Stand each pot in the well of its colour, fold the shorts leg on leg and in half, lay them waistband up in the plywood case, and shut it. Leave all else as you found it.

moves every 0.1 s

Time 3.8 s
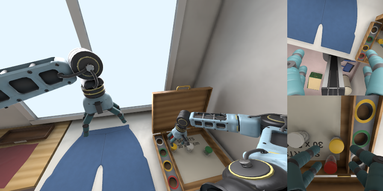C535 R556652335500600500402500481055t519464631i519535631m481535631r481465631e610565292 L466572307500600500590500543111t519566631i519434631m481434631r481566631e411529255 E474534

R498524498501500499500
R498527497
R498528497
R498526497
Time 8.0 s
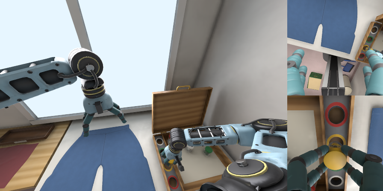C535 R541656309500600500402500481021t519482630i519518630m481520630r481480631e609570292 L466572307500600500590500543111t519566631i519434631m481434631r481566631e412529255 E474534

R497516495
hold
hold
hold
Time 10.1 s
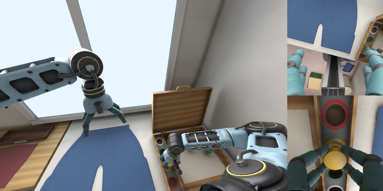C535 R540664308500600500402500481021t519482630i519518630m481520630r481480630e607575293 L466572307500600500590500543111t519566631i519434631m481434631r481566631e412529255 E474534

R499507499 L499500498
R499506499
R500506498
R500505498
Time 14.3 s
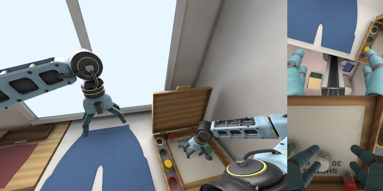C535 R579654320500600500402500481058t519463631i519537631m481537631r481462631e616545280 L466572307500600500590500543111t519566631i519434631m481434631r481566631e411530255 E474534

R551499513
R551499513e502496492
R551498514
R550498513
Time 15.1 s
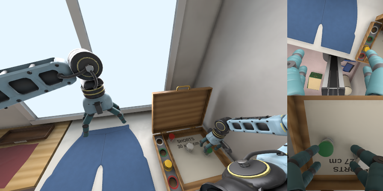C535 R607655328500600500402500481058t519463631i519537631m481537631r481462631e616544277 L466572307500600500590500543111t519566631i519434631m481434631r481566631e411530255 E474534

R516530503
R507528500
R502522499
R500514499
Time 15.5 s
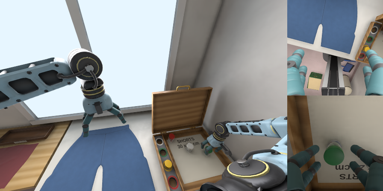C535 R612664329500600500402500481058t519463631i519537631m481537631r481462631e616550281 L466572307500600500590500543111t519566631i519434631m481434631r481566631e411530255 E474534

hold
hold
hold
hold
Rt500506500i500494500m500494500r500506500
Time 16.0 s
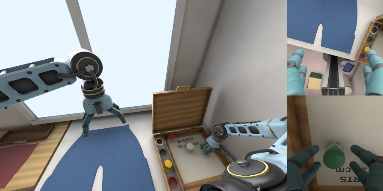C535 R613667329501600500402501481058t519463631i519537631m481537631r481462631e616552282 L466572307500600500590500543111t519566631i519434631m481434631r481566631e411530255 E474534

Rt500512500i500488500m500488500r500512500
Rt500512500i500488500m500488500r500512500
Rt500512500i500487500m500488500r500512500
Rt500513500i500487500m500488500r500512500
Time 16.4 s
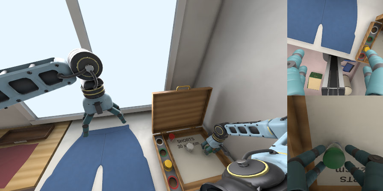C535 R613667329501600500402501481032t519476631i519525631m481525631r481474631e616552282 L466572307500600500590500543111t519566631i519434631m481434631r481566631e411530255 E474534

Rt500506500i500494500m500489500r500512500
Rt500501500i500497500m500500499r500501500
Rt500504498i500493497m500493497r500506498
Rt500509496i500487495m500487495r500512495
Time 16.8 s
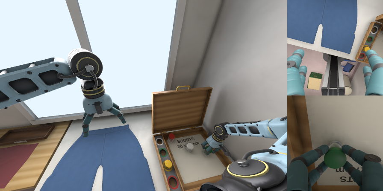C535 R613667329501600500402501481022t519481631i519520632m481522631r481479632e616552282 L466572307500600500590500543111t519566631i519434631m481434631r481566631e411530255 E474534

hold
hold
Rt499507498i500488496
R500499499m500487496r500512496
Ri500487495
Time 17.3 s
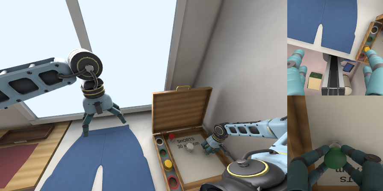C535 R613667329501600500402501481020t519482631i519518631m481520631r481480631e616552282 L466572307500600500590500543111t519566631i519434631m481434631r481566631e411530255 E474534

R500500499t500508498
R500500499500500501500
Ri500487495m500486495r500513495
Rt499509497i500486495
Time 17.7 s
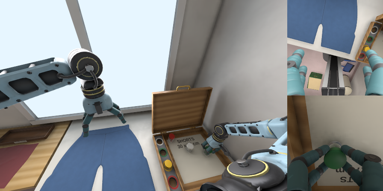C535 R613667329500600500402500481020t519483631i519518631m481520631r481480631e616552282 L466572307500600500590500543111t519566631i519434631m481434631r481566631e411530255 E474534

Rr500514495
R500499499m500486495
Ri500485495m500485495
Rr500515495
hold
Rt500510496i500485494
Ri500484494m500484494r500516494
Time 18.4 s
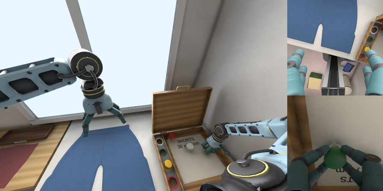C535 R613667329500600500402500481019t519483631i519518631m481520631r481480631e616552282 L466572307500600500590500543111t519566631i519434631m481434631r481566631e411530255 E474534

hold
hold
R500494498
R500488498
R500480499
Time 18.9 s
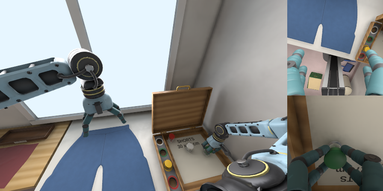C535 R613666329500600500402500481019t519483630i519518631m481520631r481480631e616551281 L466572307500600500590500543111t519566631i519434631m481434631r481566631e411530255 E474534

R499472499
R498464499
R496458499
R485461498
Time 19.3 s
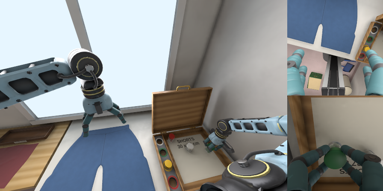C535 R613657329500600500402500481019t519483630i519518631m481520631r481480631e616545278 L466572307500600500590500543111t519566631i519434631m481434631r481566631e411530255 E474534

R473470498
R460481498
R454490498
R450496498
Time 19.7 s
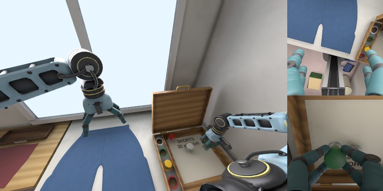C535 R603649329500600500402500481019t519483630i519518631m481520631r481480631e616541276 L466572307500600500590500543111t519566631i519434631m481434631r481566631e411530255 E474534

R449499498
R449499498
R449499498
R448499498
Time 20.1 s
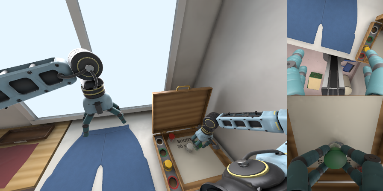C535 R590649329500600500402500481019t519483630i519518631m481520631r481480631e616543279 L466572307500600500590500543111t519566631i519434631m481434631r481566631e411530255 E474534

R448499498
R449499498
R449499498
R449499498
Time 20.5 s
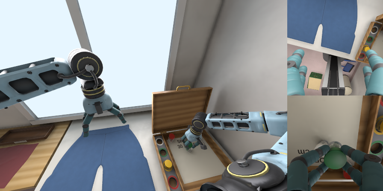C535 R572649329500600500402500481019t519483630i519518631m481520631r481480631e615550283 L466572307500600500590500543111t519566631i519434631m481434631r481566631e411530255 E474534

R449499497
R448499497
R448499498
R449499498
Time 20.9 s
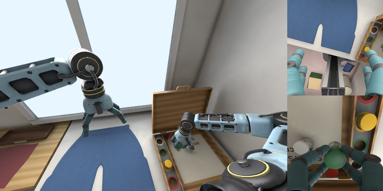C535 R556649328500600500402500481019t519483630i519518631m481520631r481480631e612560289 L466572307500600500590500543111t519566631i519434631m481434631r481566631e411530255 E474534

R449500498
R451504498
R455510498
R466518498
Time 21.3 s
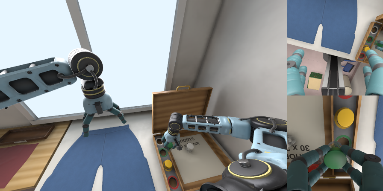C535 R542650328500600500402500481019t519483630i519518631m481520631r481480631e606572295 L466572307500600500590500543111t519566631i519434631m481434631r481566631e411530255 E474534

R479524497
R490525498
R497521498
R500514498
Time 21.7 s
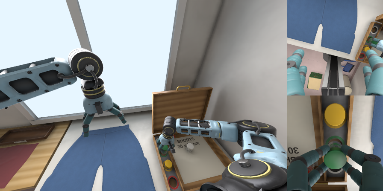C535 R537657328500600500402500481019t519483630i519518631m481520631r481480631e602579297 L466572307500600500590500543111t519566631i519434631m481434631r481566631e412529255 E474534

hold
hold
hold
hold
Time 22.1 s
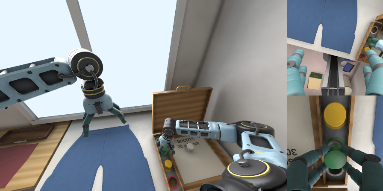C535 R537660328500600500402500481019t519483630i519518631m481520631r481480631e602580297 L466572307500600500590500543111t519566631i519434631m481434631r481566631e411530255 E474534

hold
R499500499
R499501499t499509497i501484493m501484494r501516494
R499502499
R499503499
R499504499
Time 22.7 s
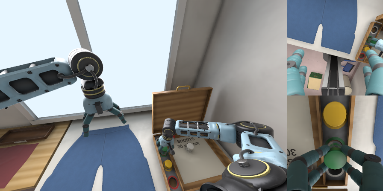C535 R536660328500600500402500481019t519483630i519518631m481520631r481480631e602580297 L466572307500600500590500543111t519566631i519434631m481434631r481566631e411530255 E474534

R499505499
R499506499
R499507499
R499507499
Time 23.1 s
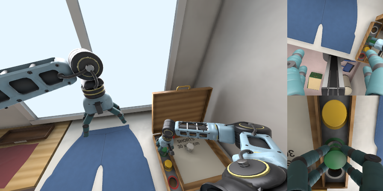C535 R536662328500600500402500481019t519483630i519518631m481520631r481480631e601581297 L466572307500600500590500543111t519566631i519434631m481434631r481566631e411530255 E474534

R499507499
R500506499
R500506498
R500506498
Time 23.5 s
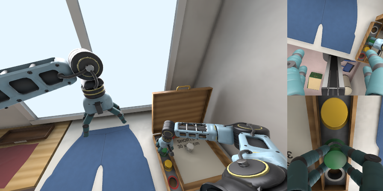C535 R536665328500600500402500481019t519483630i519518631m481520631r481480631e601582297 L466572307500600500590500543111t519566631i519434631m481434631r481566631e411530255 E474534

R500506498i501484494m501484494r501516494
R499506499500501499500
R499505499
R499504499
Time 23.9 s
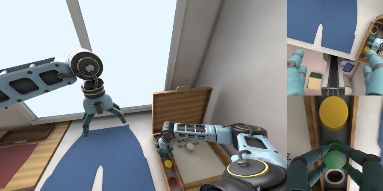C535 R536667328500600500402500482019t519483630i519518631m481520630r481480631e600583297 L466572307500600500590500543111t519566631i519434631m481434631r481566631e411530255 E474534

R500503499
hold
hold
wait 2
Rt500505499i501492498m501492498r501508498
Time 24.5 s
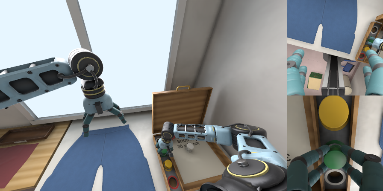C535 R536667328500600500402500482019t519482631i519518631m481520630r481480631e600584297 L466572307500600500590500543111t519566631i519434631m481434631r481566631e411530255 E474534

Rt500501500i500501500m500501500r500500499
Rt500498500i500502500m500502500r500498500
Rt500496500i500504500m500504500r500496500
Rt500493500i500505500m500505500r500495500
Rt499493500i500506500m500506500r500495500
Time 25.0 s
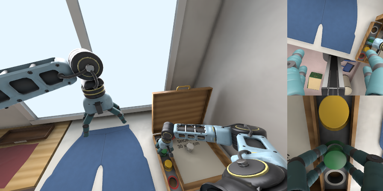C535 R536668328501600500402500482028t519478631i519522631m481524631r481476631e600584297 L466572307500600500590500543111t519566631i519434631m481434631r481566631e411530255 E474534

Rt499496500i500504500m500502500r500498500
Ri500502500
Rm500499500
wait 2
R500494499t500489500i500511500m500511500r500489500
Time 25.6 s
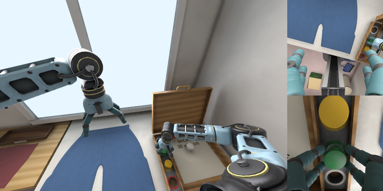C535 R536668328501600500402500482036t518474631i519526631m481526631r481474631e600584297 L466572307500600500590500543111t519566631i519434631m481434631r481566631e411530255 E474534

R500488499
R500480499
R501473499m500504500r500496500
R508468500
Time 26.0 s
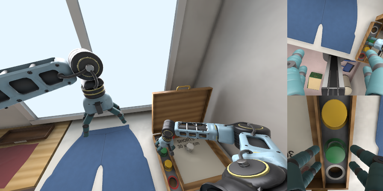C535 R536662328500600500402500482057t518463631i519536631m481536631r481464631e601582297 L466572307500600500590500543111t519566631i519434631m481434631r481566631e411530255 E474534

R518467501
R530474503500499500500
R540484504
R546492506
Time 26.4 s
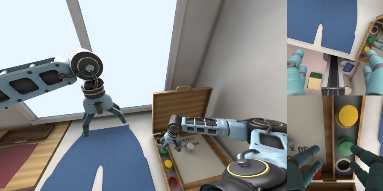C535 R544655329500600500402500482057t518463631i519536631m481537631r481463631e607573295 L466572307500600500590500543111t519566631i519434631m481434631r481566631e411530255 E474534

R548496506
R549498507
R549499506500500500500
R550499507
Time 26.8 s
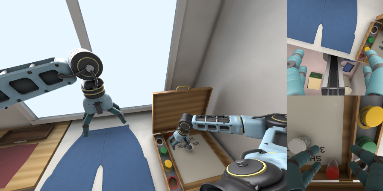C535 R560654332500600500402500481057t518463631i519536631m481537631r481463631e612563290 L466572307500600500590500543111t519566631i519434631m481434631r481566631e411530255 E474534

R550499506
R550499506
R549502506
R545510506
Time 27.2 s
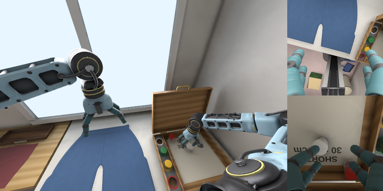C535 R574654334500600500402500481057t518463631i519536631m481537631r481463631e614554286 L466572307500600500590500543111t519566631i519434631m481434631r481566631e411530255 E474534

R537520505
R525527503
R514530501
R506527499
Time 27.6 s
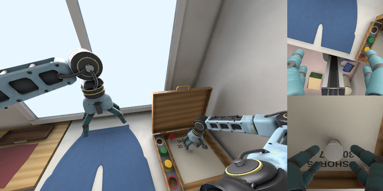C535 R583662335500600500402500481057t518463631i519536631m481537631r481463631e614556286 L466572307500600500590500543111t519566631i519434631m481434631r481566631e411530255 E474534

R502522498
R500514498
hold
hold
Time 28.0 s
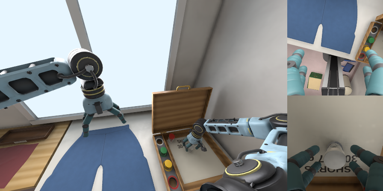C535 R584667335500600500402500481057t518463631i519536631m481537631r481463631e613559288 L466572307500600500590500543111t519566631i519434631m481434631r481566631e411530255 E474534

hold
hold
Rt500506500i500494500m500494500r500506500
Rt500512500i500488500m500488500r500512500
Rt500512500i500488500m500488500r500512500
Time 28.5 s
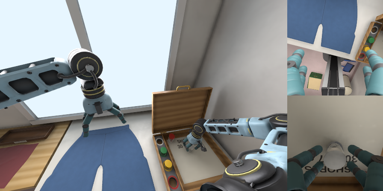C535 R584667335500600500402500481042t518471631i519529631m481530631r481470631e613560288 L466572307500600500590500543111t519566631i519434631m481434631r481566631e411530255 E474534

Rt500512500i500488500m500488500r500512500
Rt500512500i500488500m500488500r500512500
Rt500503500i500497500m500497500r500503500
Rt500502499i500495498m500495498r500505498
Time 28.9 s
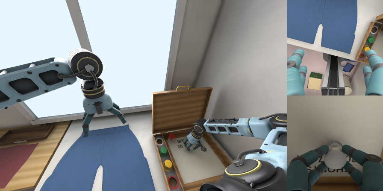C535 R584667335500600500402500481024t518480631i519521631m481522632r481478632e613560288 L466572307500600500590500543111t519566631i519434631m481434631r481566631e411530255 E474534

Rt500505497i500491496m500489496r500510496
Rt500508497i500488495m500486495r500514495
Ri500489496
hold
Rm500487496
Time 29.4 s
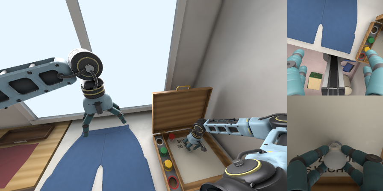C535 R584667335500600500402500481021t519481630i519518630m481520630r481480630e613560288 L466572307500600500590500543111t519566631i519434631m481434631r481566631e411530255 E474534

Rr500513495
Ri500489496m500486495r500514495
Rt500507497
R500498499
R500494499
R500488499
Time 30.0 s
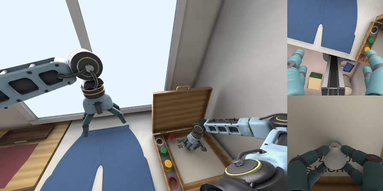C535 R584667335500600500402500481020t519482630i519518630m481520630r481480630e613559287 L466572307500600500590500543111t519566631i519434631m481434631r481566631e411530255 E474534

R499480499
R499472499
R499464499e504480491
R496458499e504479489
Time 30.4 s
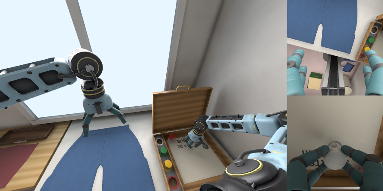C535 R584658335500600500402500481020t519482629i519518630m481520630r481480630e614554286 L466572307500600500590500543111t519566631i519434631m481434631r481566631e411530255 E474534

R486462502e503486492
R474469505e500499500
R463481508e497513508
R455490509
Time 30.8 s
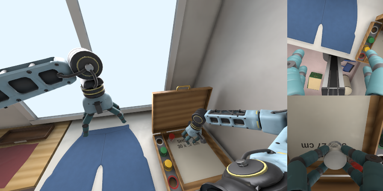C535 R576649337500600500402500481020t519482629i519518630m481520630r481480630e614552285 L466572307500600500590500543111t519566631i519434631m481434631r481566631e411529255 E474534

R452496510
R451498510
R450498510501500501500
R450499510
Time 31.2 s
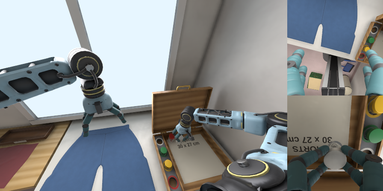C535 R561649340500600500402500481020t519482629i519518630m481520630r481480630e612561290 L466572307500600500590500543111t519566631i519434631m481434631r481566631e411529255 E474534

R450499510
R450499511e475536523
R450499511e472532524
R451499510
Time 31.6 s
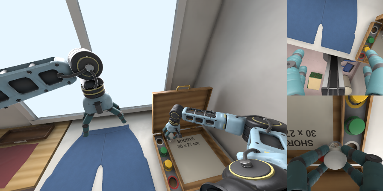C535 R546649344500600500402500481020t519482629i519518630m481520630r481480630e605573296 L466572307500600500590500543111t519566631i519434631m481434631r481566631e411529255 E474534

R453504510
R457510509
R468518506
R480524503
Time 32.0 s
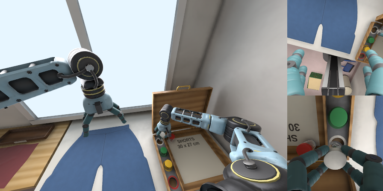C535 R534652347500600500402500481020t519482629i519518630m481520630r481480630e596581302 L466572307500600500590500543111t519566631i519434631m481434631r481566631e412529255 E474534

R491524500
R497521499t499506499m501485495r501514495
R499514498
hold
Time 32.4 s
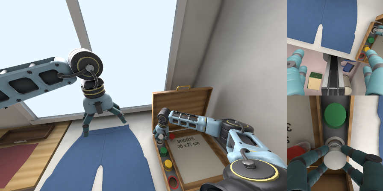C535 R533659347500600500402500481021t518482630i519518630m481520630r481480630e593585303 L466572307500600500590500543111t519566631i519434631m481434631r481566631e411529255 E474534

hold
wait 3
R500499499
R500500499
R500502500
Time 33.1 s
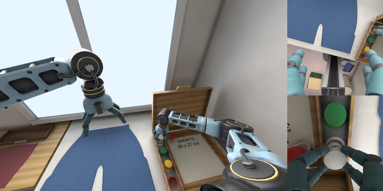C535 R533659347499600501402500481021t518482630i519518630m481520630r481480630e593585303 L466572307500600500590500543111t519566631i519434631m481434631r481566631e411529255 E474534

R500503499
R499505499
R499505499
R500506499
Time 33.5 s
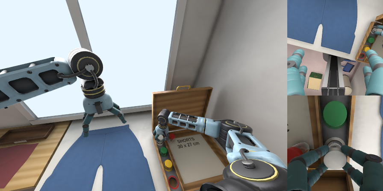C535 R533661347499600500402500481021t518482630i519518630m481520630r481480630e592586303 L466572307500600500590500543111t519566631i519434631m481434631r481566631e411529255 E474534

R500506499
R500507499
R500507499
R500507499500500499500
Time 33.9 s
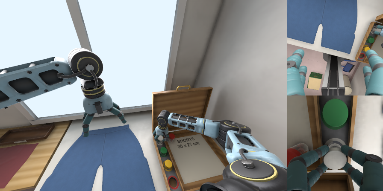C535 R533663348500600500402500481021t518482630i519518630m481520630r481480630e592586303 L466572307500600500590500543111t519566631i519434631m481434631r481566631e411529255 E474534

R500506498
R499506498
R499506498500500500500
R499506499t500507498i501490497m501485495r501514495
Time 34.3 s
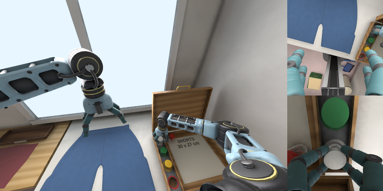C535 R533665347500600500402500481021t518482630i519518630m481520630r481480630e591587303 L466572307500600500590500543111t519566631i519434631m481434631r481566631e411529255 E474534

R500505499
R500504499
hold
R500501499
